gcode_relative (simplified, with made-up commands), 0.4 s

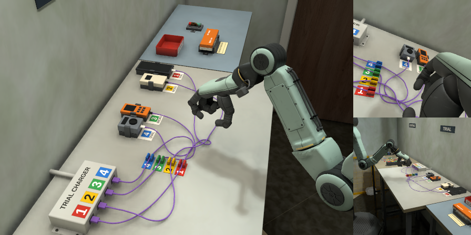R 574 21 979, -2 11 -99, 99 17 -1, 23, tips 22 27 129, 22 86 130, 7 52 89, -14 48 80. Base. Camera 84 643 1620, 56 -55 -62, -70 -71 1

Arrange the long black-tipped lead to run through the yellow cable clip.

G91 G1 X-35.4 Y-32.4 Z31.9 A0.9 B-3.7 C1.7 S23.8
